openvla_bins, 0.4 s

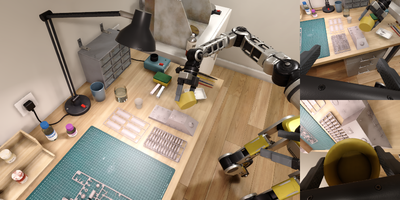R 156 -2 919, -24 97 9, 65 9 75, 92. L 350 121 555, -63 -14 77, 76 -32 56, 110. Camera 819, 1 -65 -76

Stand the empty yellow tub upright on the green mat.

98 159 104 168 85 134 203 128 128 128 128 128 128 255
